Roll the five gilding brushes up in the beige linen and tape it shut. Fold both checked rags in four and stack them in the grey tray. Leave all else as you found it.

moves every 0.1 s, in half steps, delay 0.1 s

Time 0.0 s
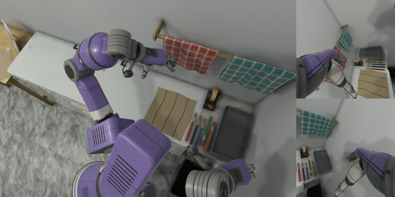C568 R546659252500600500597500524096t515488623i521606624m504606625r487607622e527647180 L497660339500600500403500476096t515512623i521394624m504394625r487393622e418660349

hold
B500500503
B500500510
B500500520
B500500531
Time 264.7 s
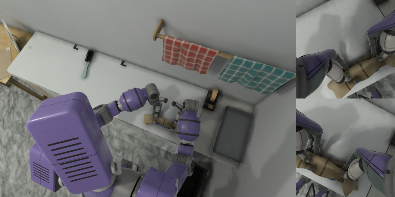C568 R518784318454564439526576560000t514534625i521548625m504548625r488547622e522741260 L491783330486564425473424440011t515471625i523446627m504444624r488446621e422730320

R506514511489500504500e507478531 L506512513487500506500
R506510511490500504500e509480527 L506506513492500503500t501487496i498508497
R503508508492500503500e507486519 L504504510494500503500
R501506504e503494508 L501504504
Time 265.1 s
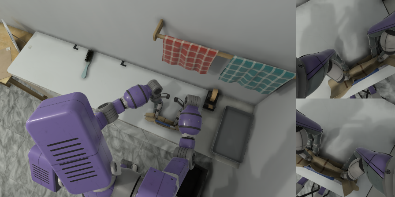C568 R519786320451556433523583551000t515534625i521547625m504546624r488546621e524736268 L492785333483556419476418448002t515465624i521451625m504446623r487446621e431725321

hold
L500504502
hold
hold
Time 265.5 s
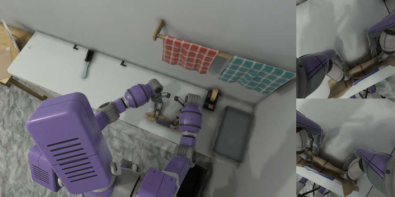C568 R519786321451555432523583551000t515534625i521547625m504546624r488546621e524735268 L492785333483555419477417449002t514465624i521451625m504446623r487446621e431725321

hold
hold
hold
hold
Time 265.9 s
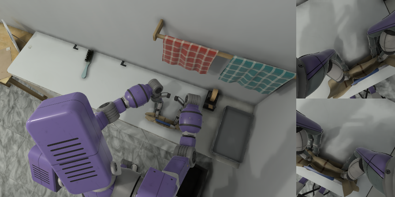C568 R519786321451555432523583551000t515534625i521547625m504546624r488546621e524735268 L492785333483556419477417448002t514465624i521451625m504447623r487446621e431725321

Lm500498501
hold
hold
hold
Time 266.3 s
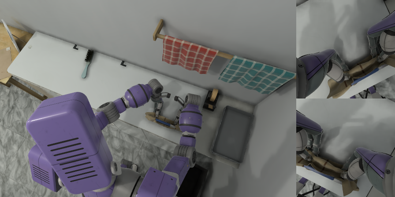C568 R519786321451555432523583551000t515534625i521547625m504546624r488547621e524735268 L492785333483556419477418448001t514465624i521451625m504447624r488446621e431725321

hold
hold
hold
hold
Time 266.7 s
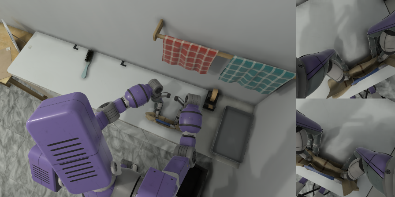C568 R519786321451555432523583551000t515534625i521547625m504546624r488547622e524735268 L492785333483556419477417448001t514465624i521451625m504447624r488446621e431725321

hold
hold
hold
hold
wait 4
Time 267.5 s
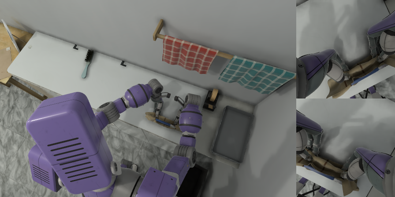C568 R519786321451555432523583551000t515534625i521547625m504546624r488547622e524735268 L492785333483556419477417449001t514465624i521451625m504447624r488446621e432725321

hold
hold
hold
hold
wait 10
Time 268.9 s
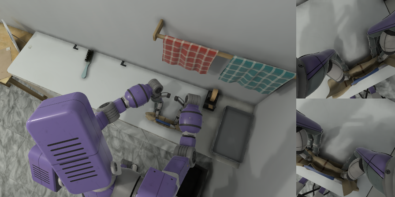C568 R519786321451555432523583551000t515534625i521547625m504546624r488547622e524735268 L492785333483556419477417449001t514465624i521451625m504447624r488446621e432725321

R499500496502500500500i499493497 L498500498500500500500
R499496494504500499500t501509497i499500500m500505501r499506501 L497496496502500500500t501493498i500502499m500495501r500496501
R497492494508500497500t500498499i500514502m500513501r499514501 L497488494506500497500t501503499i501489501m500490501r500490501
R497486496510500496500t500490500i500520501m500517501r500517500 L497484496510500496500t501510500i500485500m500486501r500485501
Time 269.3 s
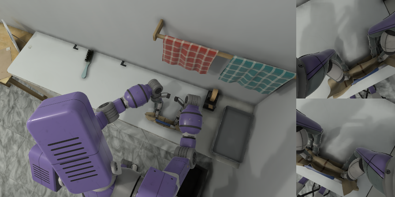C568 R519785320452558434524581553000t515536624i521551626m504551624r487552622e525737265 L492784332483558420476419447005t515465624i521449626m504441625r487442622e429726321

R500486500513500496500t500487500i500520500m500521501r500518499 L500486500511500494500t500513500i500481500r500488500
R503490504517500493500t500491500i499517498m500518500r501515499 L503490506513498494500t500509501
R506494509515500493500i499513499m500513501r501509500 L504492510515498493500i500493500m500498500
R506494511513500494500i500504500m500508501r500502500 L504494511515500493500
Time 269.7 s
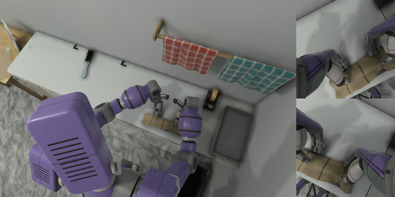C568 R519783321455567441527574562033t515524624i520573624m504571624r488572621e525739261 L492781334487566426473426438031t515477624i521431626m504431625r487430622e424728321

R504494511517500493500i500498501 L506494509515500493500
R503494508519500493500m500501500 L503494508517500493500
R500492502519500493500i500497500m500496500 L500492502519500491500
R498492498519500491500m500495500 L500492498519502491500
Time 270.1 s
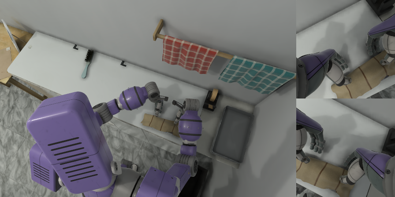C568 R520782323458575449531565570035t515523624i521571625m504575625r487571621e526740258 L493780336490575435470435430031t515477625i521430626m504430625r487430622e421729321

R500492498519500491500 L499492496519500491500
R499490496519500493500m500498500 L499490496519500491500
R499488496519500493500 L497490496519500491500
R499488496521500490500 L497490496519500493500
